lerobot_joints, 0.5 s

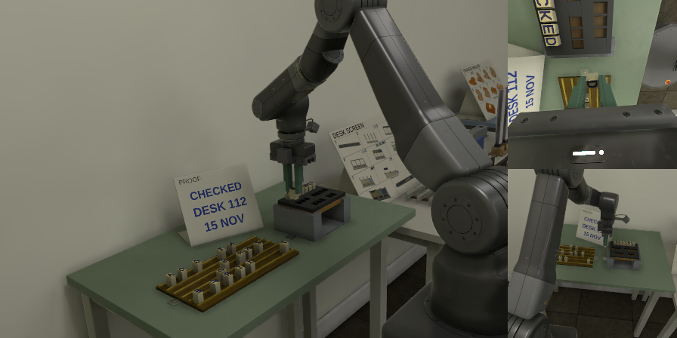R joints 14 49 71 0 60 72, 606 -205 151, 0 0 -100, -100 -6 0, 19. Torso joints 504. Base. Camera -202 784 609, 66 -69 -30, -73 -68 -6
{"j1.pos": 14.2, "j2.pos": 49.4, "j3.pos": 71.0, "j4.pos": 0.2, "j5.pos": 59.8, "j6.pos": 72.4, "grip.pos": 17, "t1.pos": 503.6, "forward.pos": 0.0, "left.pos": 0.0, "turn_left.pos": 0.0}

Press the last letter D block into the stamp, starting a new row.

{"j1.pos": 25.2, "j2.pos": 57.8, "j3.pos": 53.1, "j4.pos": 0.0, "j5.pos": 69.1, "j6.pos": 63.8, "grip.pos": 0, "t1.pos": 503.6, "forward.pos": 0.0, "left.pos": 0.0, "turn_left.pos": 0.0}
